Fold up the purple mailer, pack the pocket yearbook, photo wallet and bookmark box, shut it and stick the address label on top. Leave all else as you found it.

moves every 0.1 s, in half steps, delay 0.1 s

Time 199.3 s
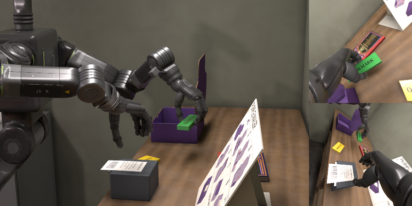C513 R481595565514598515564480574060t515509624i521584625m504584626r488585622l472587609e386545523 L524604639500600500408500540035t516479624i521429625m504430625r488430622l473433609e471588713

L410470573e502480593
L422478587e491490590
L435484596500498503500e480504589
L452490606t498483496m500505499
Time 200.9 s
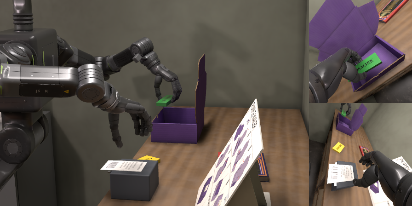C513 R481595565514598515564479574060t515509624i521584625m504584626r488585622l472587609e386545523 L512604720500600500406500534035t515479624i521430625m504429625r488430622l473433609e438583780

L556520600
L561520599500498500500
L565520594500498500500
L570520591
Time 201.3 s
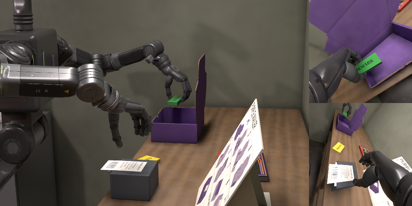C513 R481595565514598515564479574060t515509624i521584625m504584626r488585622l472587609e386545523 L523608739500600500406500533035t515479624i521430625m504429625r488430622l473433609e434580784

L572520587501496498500t500482496
L578522584
L583522580
L587520574501498498500
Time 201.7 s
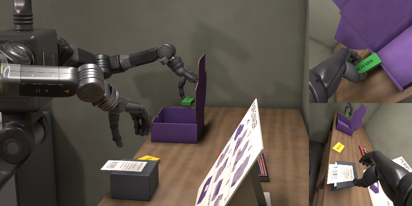C513 R481595565514598515564480574060t515509624i521584625m504584626r488585622l472587609e386545523 L538613757500600499405500531035t515479624i521430625m504429625r488430622l473433609e440581780

L583522566
L557540541
L523560516
L502570501
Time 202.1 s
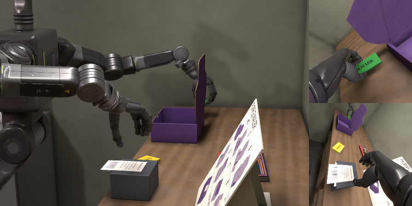C513 R481595565514598515565480574060t515509624i521584625m504584626r488585622l472587609e386545523 L552619767500600499405500531035t515479624i521430625m504429625r488430622l473433609e453579771

L497566500
L498552499
L500538500
L500518500
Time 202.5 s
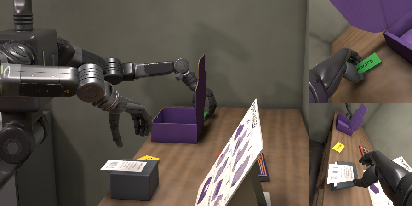C513 R481595565514598515564480574060t515509624i521584625m504584626r488585622l472587609e386545523 L551631767500600500405500531035t515479624i521430625m504429625r488430622l473433609e453584768

hold
L498498499
hold
hold
hold
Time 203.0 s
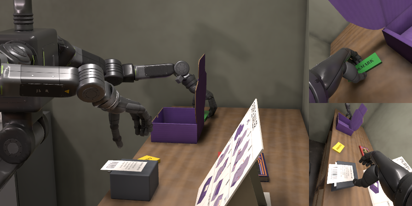C513 R481595565514598515564480574060t515509624i521584625m504584626r488585622l472587609e386545523 L551633767500600500405500530035t515479624i521430625m504429625r488430622l473433609e453585767

Lt501482496i499510498
hold
L498496499
hold
hold
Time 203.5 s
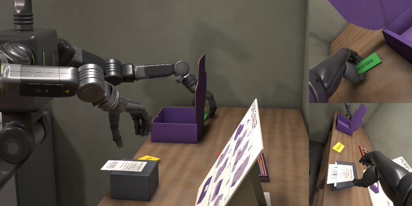C513 R481595565514598515564480574060t515509624i521584625m504584626r488585622l472587609e386545523 L551633767500600500405500531035t515479624i520429625m504429625r488430622l473433609e453585768

hold
Lt500491498i500505499m500503499r500501500
Lt499500500i500501500m500501500r500501500
Lt500501500i500499500m500499500r500499500l500499500
Lt500501500i500498500m500498500r500498500l500498500
Lt500501500i500497500m500497500r500497500l500497500
Lt500502500i500497500m500497500r500497500l500496500
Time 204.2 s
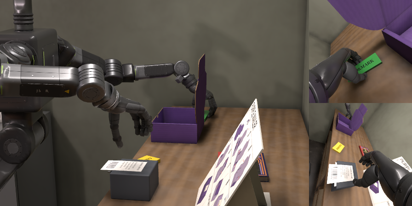C513 R481595565514598515564480574060t515509624i521584625m504584626r488585622l472587609e386545523 L551633767500600500405500530038t515482624i520428625m504428625r488429622l473432609e452585768

Lt500507500i500492500m500491500r500490500l500487500
Lt500510500i500488500m500488500r500487500l500485501
Lt500508500
hold
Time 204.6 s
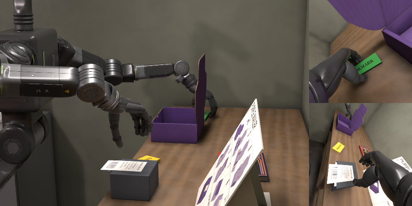C513 R481595565514598515564480574060t515509624i521584625m504584626r488585622l472587609e386545523 L551633767500600500405500530052t515487624i520420626m504420626r487420622l473420610e452585768

Ll500497499
Li501500500
L499476502
L499434502
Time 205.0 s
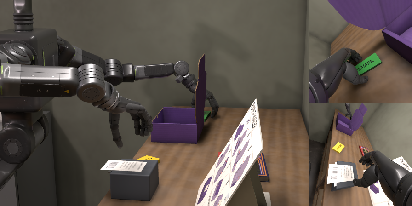C513 R481595565514598515564480574060t515509624i521584625m504584626r488585622l472587609e386545523 L551633767500600500405500530062t515492624i521415626m504415625r487414622l473413609e452585768

L499396502
L499382502
L498406499
L500450500
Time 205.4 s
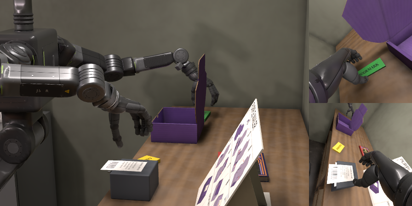C513 R481595565514598515564480574060t515509624i521584625m504584626r488585622l472587609e386545523 L551617767500600500405500530062t515492624i521415626m504415625r487414622l473412609e453579770

hold
L499500502
hold
hold
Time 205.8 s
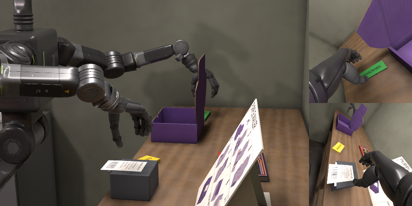C513 R481595565514598515564480574060t515509624i521584625m504584626r488585622l472587609e386545523 L551610767500600500405500530062t515492624i521415626m504415625r487414622l473412609e454577771

L455496487500502500500t500503500i500497500m500497500r500497500l500497500
L411492472500504500500t500508500i500492500m500492500r500492500l500493498
L383492460500508500500t500514500i500486500m500486500r500487500l500489496e394510574
L384490448497508500500t500513500i499491501m500487500r500487500l500491496
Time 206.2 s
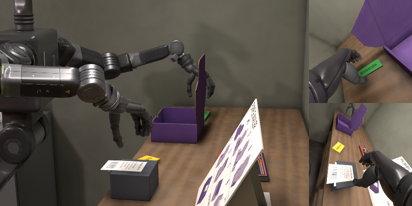C513 R481595565514598515564480574060t515509624i521584625m504584626r488585622l472587609e386545523 L544610765500600501405500531068t515494624i521412626m504412625r487411622l473409608e446579777

L391494436499510502500i500492500
L403496427499510502500l499496498
L415498413499510502500
L425498403498510503500
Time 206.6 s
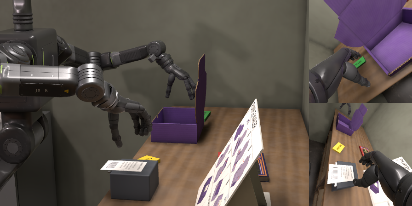C513 R480595565514598515564479574060t515509624i521584625m504584626r488585622l472587609e386545523 L523609753501600501407501537093t515507624i521399626m504399626r487398622l473400605e429577787

L436498394499510502500
L447500390499510502500
L456502384499510502500
L467502382499510502500
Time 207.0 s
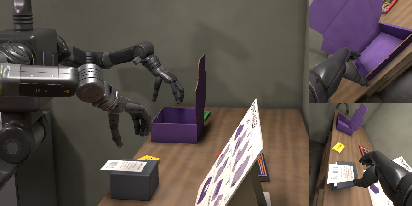C513 R480595565514598515564480574060t515509624i521584625m504584626r488585622l472587609e386545523 L509609733501600501410500543094t515507624i521399626m504399625r487398622l472400605e426578788

L474502382499508502500
L480502381499508502500
L481502380500508500500
L484502379500508500500
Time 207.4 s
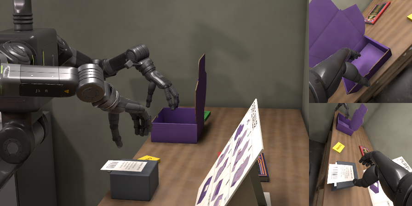C513 R481595565514598515564480574060t515509624i521584625m504584626r488585622l472587609e386545523 L503609710500600500412500548094t515507624i521399626m504399625r487398622l472400605e436586780

L485502378498508499500
L487502379498508499500
L487502382500508500500
L486502381500508500500
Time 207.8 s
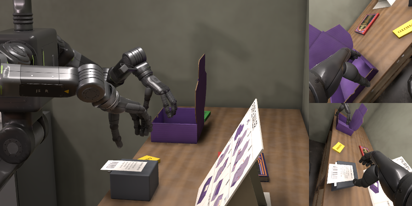C513 R481595565514598515564480574060t515509624i521584625m504584626r488585622l472587609e386545523 L500610686500600500415500553094t515507624i521399626m504399625r487398622l472400605e449594764

L483502381500508500500
L480502381500506500500
L479502383498506499500
L477502382498506499500
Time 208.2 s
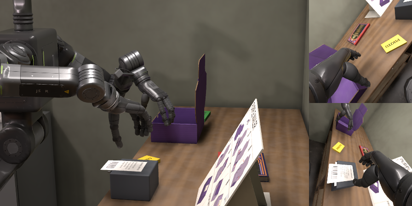C513 R481595565514598515565480574060t515509624i521584625m504584626r488585622l472587609e386545523 L497611662500600500418499557094t515507624i521399626m504399625r487398622l472400605e459598744

L474500382498508499500
L469500383500506500500e523494398
L465500385500506500500
L466498394498506499500
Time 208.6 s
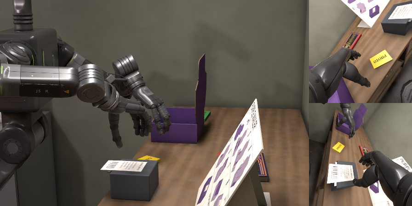C513 R481595565514598515564480574060t515509624i521584625m504584626r488585622l472587609e386545523 L492611638500600500421500561094t515507624i521399626m504399625r487398622l472400605e464599723

L476498431
L490498473
hold
hold
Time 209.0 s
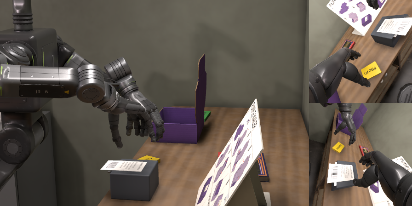C513 R481595565514598515565479574060t515509624i521584625m504584626r488585622l472587609e386545523 L487611623500600500422500563094t515507624i521399626m504399625r487398622l472400605e465598710

hold
hold
L500532503t500498500m500502500r500502500l500503501
L502566507t500496500i500502500m500505500r500504500l500505502
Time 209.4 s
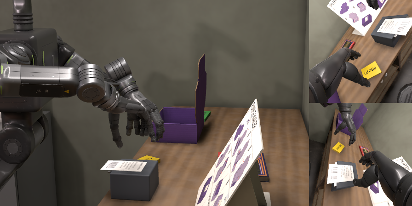C513 R481595565514598515564479574060t515509624i521584625m504584626r488585622l472587609e386545523 L487611623500600500422500563094t515507624i521399626m504399625r487398622l472400605e465598710

L503586510502498501500t500496500r500504500l500505502
L504580508500498500500t500496500i500503500m500505500r500504500l500506502
L501568506t500496500i500503500m500505500r500504500l499506501
L500556503t500496500m500505500r500504500l499504500
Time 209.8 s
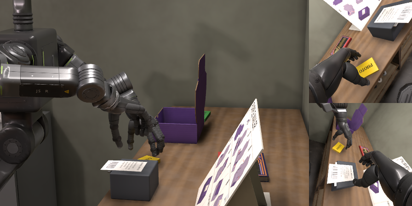C513 R481595565514598515564479574060t515509624i521584625m504584626r488585622l472587609e386545523 L488625624500600500422500562085t515503625i521401626m504404625r487403622l473410609e461604714

L500532503t500496500i500503500m500505500r500504500l499501499
Lt500496500m500505500r500504500l499498499
Lt500496500i500502500m500505500r500504500l499497498
Li500502500m500505500r500504500l499497498
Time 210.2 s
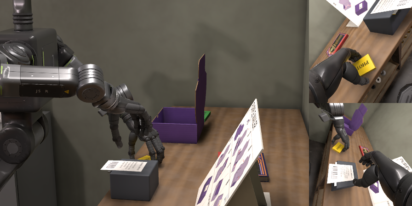C513 R481595565514598515564479574060t515509624i521584625m504584626r488585622l472587609e386545523 L488633624500600500422500562075t515498625i521405626m504410625r488407622l474418611e458607716

Lt500497500m500505500r500505500l499492498
Lt500497500i500502500m500505500r500505500
Lt500496500i500502500m500505500r500505500
Lm500505500r500505500
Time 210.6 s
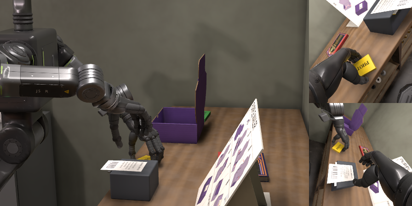C513 R481595565514598515564479574060t515509624i521584625m504584626r488585622l472587609e386545523 L488633624500600500422500562068t515494625i521407626m504416626r488413622l473412610e458607716

Lt500496500i500502500m500505500r500505500
Lt500496500i500502500m500505500r500505500
Lt500501500m500501500r500505500
Li500502500r500505500
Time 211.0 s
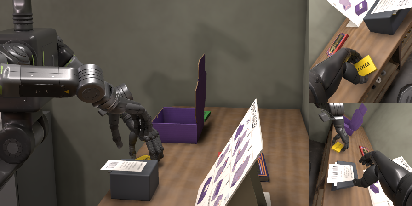C513 R481595565514598515564479574060t515509624i521584625m504584626r488585622l472587609e386545523 L488633624500600500422500562061t515491625i521410626m504421626r488419622l472410609e458607716

Lr500505500
Lt500501500i500502500r500501500
Li500502500r500499500
hold
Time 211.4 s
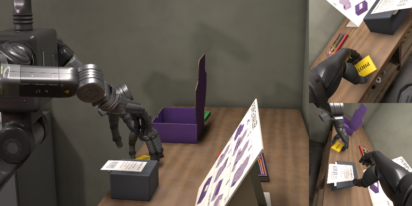C513 R481595565514598515564479574060t515509624i521584625m504584626r488585622l472587609e386545523 L488633624500600500422500562062t515494625i521413626m504421626r488422622l472410609e458607716

Li500502500
Li500503500
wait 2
Li500503500
hold
L500500503i500503500
Li500504500
hold
Li500505500
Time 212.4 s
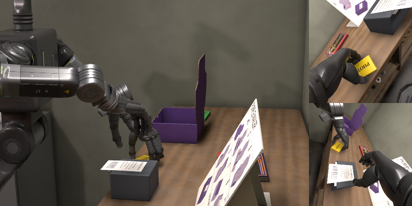C513 R481595565514598515564479574060t515509624i521584625m504584626r488585622l472587609e386545523 L488633625500600500422500562058t515494625i521420626m504421626r488422622l472410609e458607716

Li500506500
Li500506500
L500494503t500496500i500502499m500502499r500501500
L500476503t500487500i500504499m500504499r500502500
L500452503t501480499i500507498m500505499e519480491
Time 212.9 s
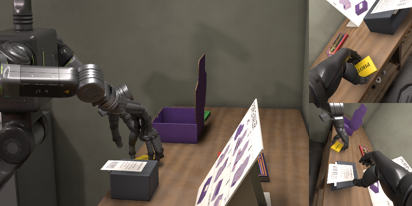C513 R481595565514598515564479574060t515509624i521584625m504584626r488585622l472587609e386545523 L488633625500600500422500562057t515495625i521424626m504421625r488422622l472410609e458607716

L500422500i500509498r500503499e529466484
L500398500t501482498i500511498m500505499e535458476
L500384500m500506499e537452470
L499388502e540442475
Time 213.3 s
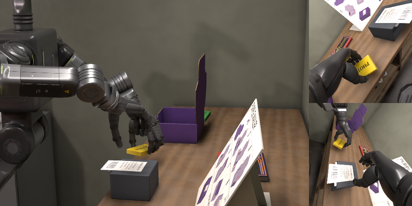C513 R481595565514598515564479574060t515509624i521584625m504584626r488585622l472587609e386545523 L488620625500600500422500562053t516491625i521423625m504423625r487423621l472410609e462601714

L498428503e531454485
hold
L499496502
hold
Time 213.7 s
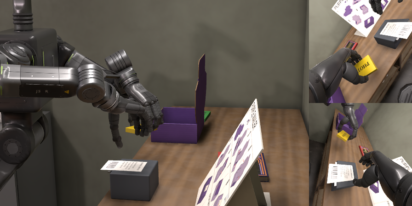C513 R481595565514598515565479574060t515509624i521584625m504584626r488585622l472587609e386545523 L488605625500600500422500562053t516491625i521423625m504423625r487423621l472410609e468593711

hold
L506494546500498500500e512480548
L511488590e508488585
L518482622e496498604
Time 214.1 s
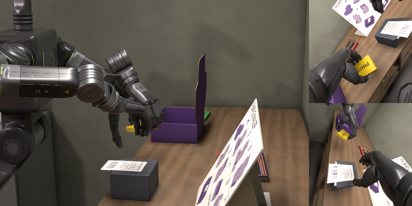C513 R481595565514598515565479574060t515509624i521584625m504584626r488585622l472587609e386545523 L489605629500600500421500562053t516491625i521423625m504423625r487423621l472410609e469592713

L516484621499498502500e484508597
L517482616
L515484615502496501500
L515484615
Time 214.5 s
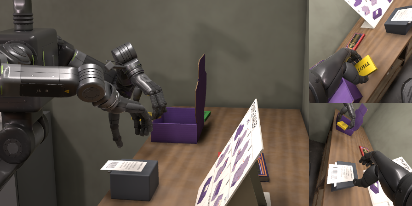C513 R481595565514598515564479574060t515509624i521584625m504584626r488585622l472587609e386545523 L492601652500600499421501561053t516491625i521423625m504423625r487423621l472410609e467592734

L517484616
L517486616500498500500
L517488616500496500500
L518488615
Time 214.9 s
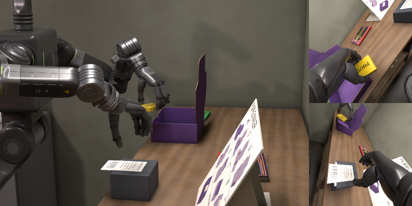C513 R481595565514598515564479574060t515509624i521584625m504584626r488585622l472587609e386545523 L495599675500600500419501559053t516491625i521423625m504423625r487423621l472410609e460590753

L521488614
L521490614502498501500t499483499i499511499
L521492617500496500500
L521496617500496500500
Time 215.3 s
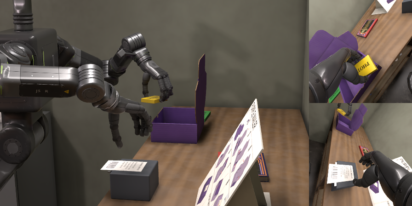C513 R481595565514598515564479574060t515509624i521584625m504584626r488585622l472587609e386545523 L499597697500600500419500558053t516491625i521423625m504423625r487424621l472410609e448586771

L524498616500496500500
L525500615
L526504613500496500500
L529508613
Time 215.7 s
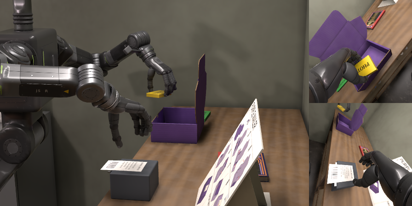C513 R481595565514598515564479574060t515509624i521584625m504584626r488585622l472587609e386545523 L504597720500600500417500556053t515492625i521424626m504424625r487424621l472410609e435580783

L532514612500496500500
L536520610500496500500
L537530606502496501500
L541540599502496501500
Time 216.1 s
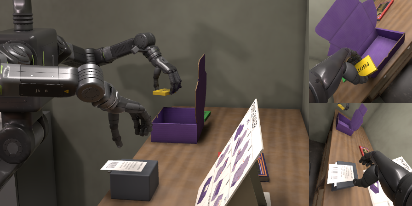C513 R481595565514598515564479574060t515509624i521584625m504584626r488585622l472587609e386545523 L511600741500600499416500554053t515492625i521424626m504424625r487424621l472410609e426574790

L544550592500496500500
L548564580500496500500
L547574564501496498500
L532580538
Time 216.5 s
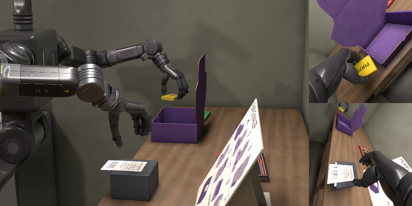C513 R481595565514598515564479574060t515509624i521584625m504584626r488585622l472587609e386545523 L519611759500600499415500552053t515492625i521424626m504424625r487424621l472410609e425576789

L514580515t501482498i500510498
L500572500
L500564497500498500500
L500552497
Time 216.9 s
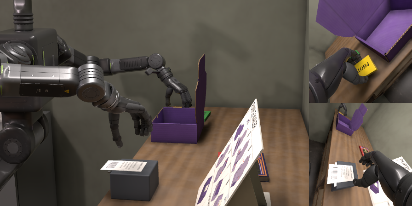C513 R481595565514598515564480574060t515509624i521584625m504584626r488585622l472587609e386545523 L522626762500600500414500551053t515492624i521424625m504424625r487424621l472410609e427582786

L500540500
L500520500
L500506500
hold
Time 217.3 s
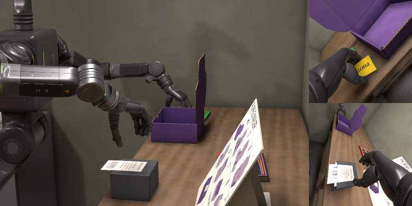C513 R481595565514598515564480574060t515509624i521584625m504584626r488585622l472587609e386545523 L522633762500600500414500551053t515492624i521424625m504424625r487424621l472410609e426585785

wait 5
L501500498
hold
hold
hold
Lt500491500i500505500m500502500r500501500
Lt500499500i500501500m500501500r500501500
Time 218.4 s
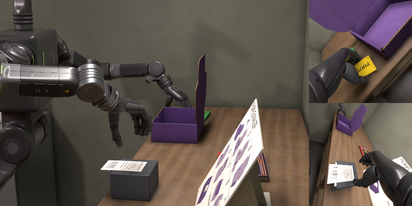C513 R481595565514598515564480574060t515509624i521584625m504584626r488585622l472587609e386545523 L522633762500600500414500551053t515492624i521424625m504424625r487424621l472410609e426585785

Lt500501500i500499500m500499500r500499500l500499500
Lt500501500i500498500m500498500r500498500l500498499
Lt500501500i500498500m500497500r500497500l500497499
Lt500502500i500497500m500497500r500496500l500496499
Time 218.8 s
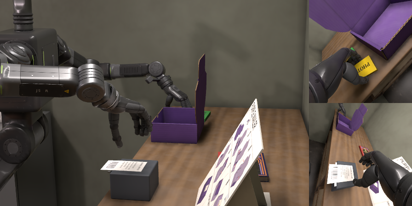C513 R481595565514598515564480574060t515509624i521584625m504584626r488585622l472587609e386545523 L522633762500600500414500551057t515494624i521422626m504422625r487423621l473410609e426585785

Lt500507500i500489500m500489500r500488500l500493497
Lt500510500i500485500m500485500r500484500l500492496
Lt500507500
Lt500501500
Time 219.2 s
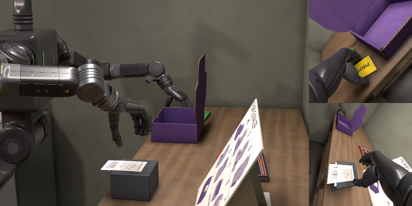C513 R481595565514598515564480574060t515509624i521584625m504584626r488585622l472587609e386545523 L522633762500600500414500551073t515500625i521412626m504412625r487412621l473406607e426585785

Lr500498500l499497499
Ll499498499
L499476502l499500500
L499434502l499502501
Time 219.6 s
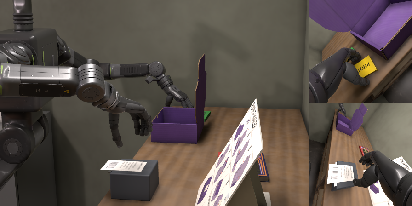C513 R481595565514598515564480574060t515509624i521584625m504584626r488585622l472587609e386545523 L522633762500600500414500551080t515501624i521406626m504406625r487405621l473402606e426585785

L500396500e507456518
L501384498
L500408500
L500450500
